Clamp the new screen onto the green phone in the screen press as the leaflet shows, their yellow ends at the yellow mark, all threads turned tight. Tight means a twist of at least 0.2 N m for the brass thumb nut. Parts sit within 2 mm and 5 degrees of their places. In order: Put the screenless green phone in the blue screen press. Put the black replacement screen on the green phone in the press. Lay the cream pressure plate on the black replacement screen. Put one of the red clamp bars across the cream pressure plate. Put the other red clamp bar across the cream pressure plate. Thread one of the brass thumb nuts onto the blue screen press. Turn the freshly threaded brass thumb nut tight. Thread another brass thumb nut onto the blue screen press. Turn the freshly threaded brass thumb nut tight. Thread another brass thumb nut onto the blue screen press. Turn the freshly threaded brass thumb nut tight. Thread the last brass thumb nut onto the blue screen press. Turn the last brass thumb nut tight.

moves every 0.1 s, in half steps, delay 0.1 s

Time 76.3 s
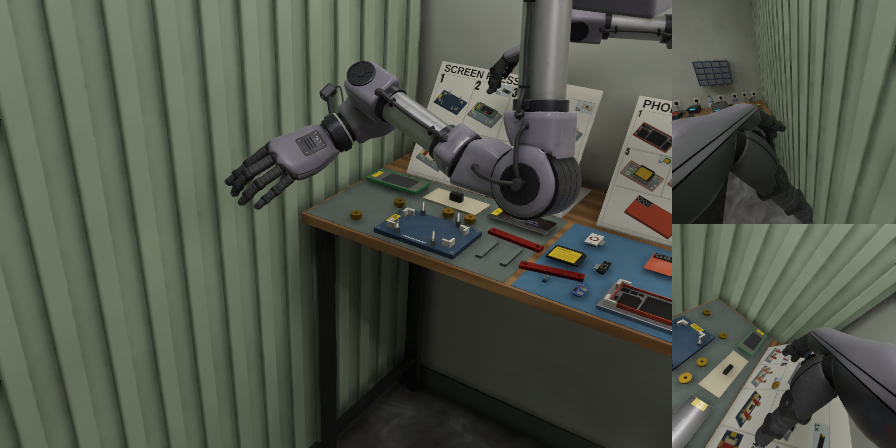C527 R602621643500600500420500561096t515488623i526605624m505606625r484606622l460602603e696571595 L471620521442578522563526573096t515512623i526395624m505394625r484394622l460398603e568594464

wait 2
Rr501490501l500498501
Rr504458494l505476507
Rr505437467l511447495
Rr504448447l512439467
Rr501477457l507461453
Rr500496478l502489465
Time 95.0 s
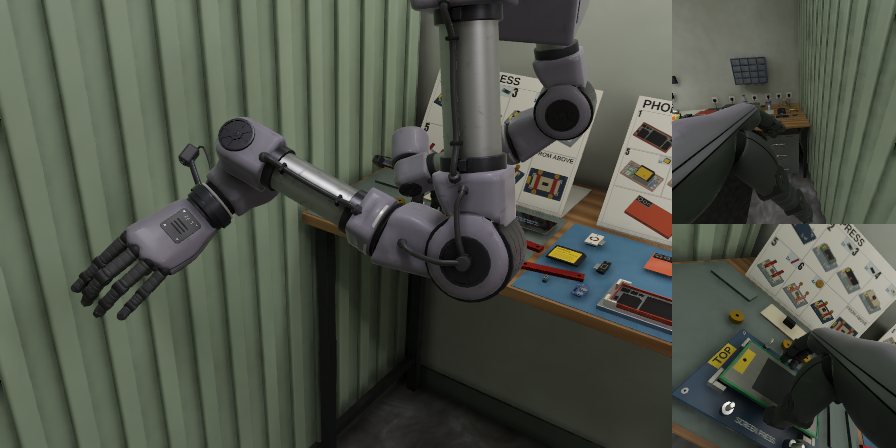C527 R551677600501600499561500580065t515508624i524588626m505588625r488543556l472540551e598594540 L433620446438578505540526588096t515512623i526395624m505394625r484394622l460398603e541594419

R500508500
R499508502
R499508502
R500508500
R500508500
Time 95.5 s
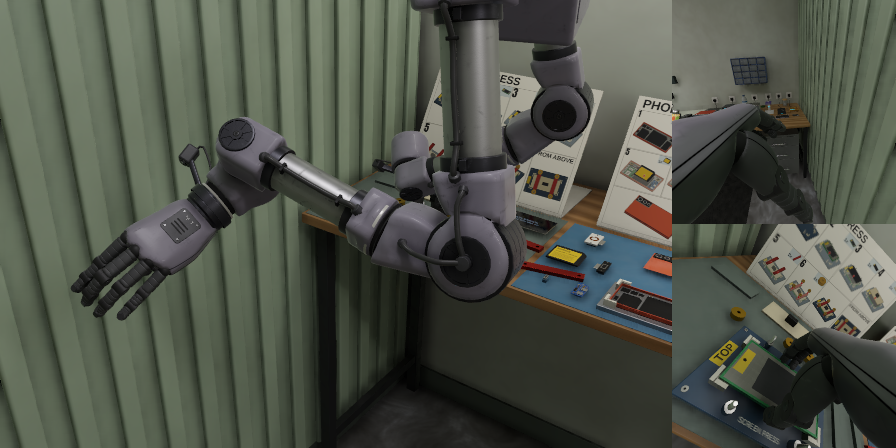C527 R551679600501600499561500580065t515508624i524588626m505588625r488543556l472540551e597595541 L433620446438578505540526588096t515512623i526395624m505394625r484394622l460398603e541594419

R500508500
R500508500
R500508500
R500498500
hold
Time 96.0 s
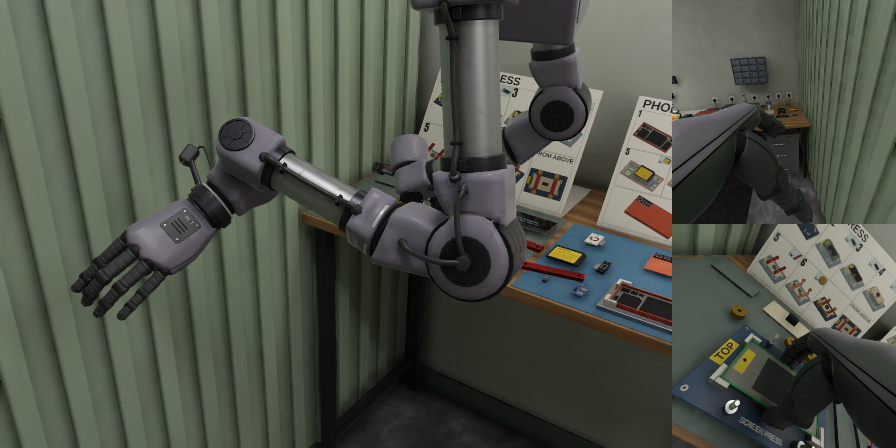C527 R551681600501600499561500579065t515508624i524587626m505587625r488543556l472540551e596595541 L433620446438578505540526588096t515512623i526395624m505394625r484394622l460398603e541594419

R500500500
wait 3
R500502500t501514499i500493500m500493499
Rt500503500i500498500m500498500
Rt500499500i500501500m500501500
hold
Ri500501500m500502500
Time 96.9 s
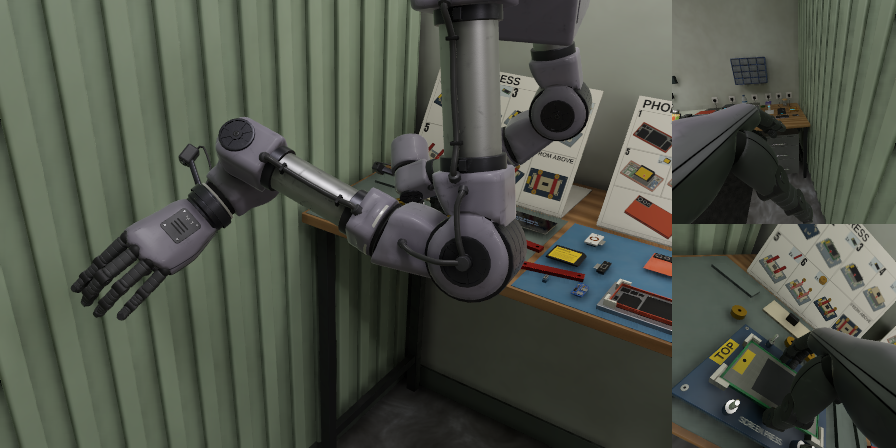C527 R551681600501600499561500580068t515506624i524588626m505588625r488543556l472540551e596595541 L433620446438578505540526588096t515512623i526395624m505394625r484394622l460398603e541594419

R503496499t501500500i500502500
R507472499504500502500t500497500i500504500m500505500
R517448500509500504500t500492500i501507500m500506500r500499504l500499503
R535440504519500506500t500494500i500505500m500504500r500499505l500499504
R554446505528500505500i500501500r500499505l500499504
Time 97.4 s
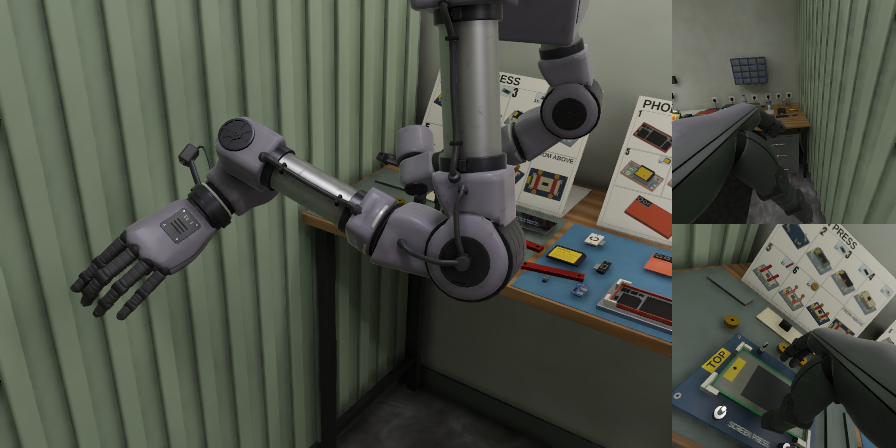C527 R554673600499600504561498579078t515501624i525594626m505594625r488542558l472539553e600594539 L433620446438578505540526588096t515512623i526395624m505394625r484394622l460398603e541594419

R575458507530500501500r500499505l500499505
R589470510525502497500t500502500i500499500m500498500r500499505l500499505
R597484516518502492500m500499500r500499504
R599496517511502489500t500507501i500498500m500497500r500500501l500500501
R601502517508502486500t500501500i500501500m500499500r500500501
